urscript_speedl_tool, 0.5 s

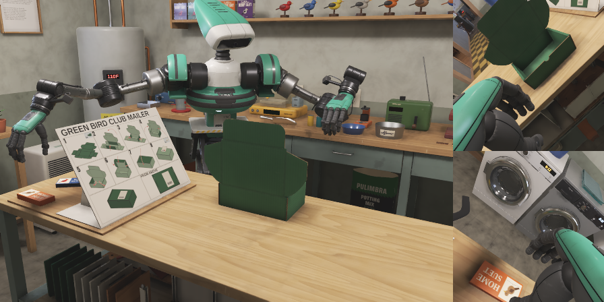R -605 362 1206, 2 100 0, -49 1 -87, 67, tips 15 6 125, 21 88 125, 4 88 125, -12 89 122, -27 88 110. L 373 323 1390, -5 100 -5, 68 7 73, 36, tips 15 -21 124, 21 -72 125, 4 -73 126, -12 -73 121, -28 -75 110. Base. Camera 522, 0 28 96, 100 0 0

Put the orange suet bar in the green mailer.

speedl(in_tool([-0.005, 0.019, 0.123, 0.00, 0.01, 0.05]), a=5) # right
rq_move(76) # right
set_thumb([0.000, 0.000, 0.000]) # right
set_index([0.000, 0.000, 0.000]) # right
set_middle([0.000, 0.000, 0.000]) # right
set_ring([0.000, 0.000, 0.000]) # right
set_little([0.000, 0.000, 0.000]) # right
speedl(in_tool([0.000, 0.000, 0.000, 0.00, 0.00, 0.00]), a=5) # left
rq_move(159) # left
set_thumb([0.000, 0.000, 0.000]) # left
set_index([0.000, 0.000, 0.000]) # left
set_middle([0.000, 0.000, 0.000]) # left
set_ring([0.000, 0.000, 0.000]) # left
set_little([0.000, 0.000, 0.000]) # left
set_base([0.000, 0.000, 0.000])
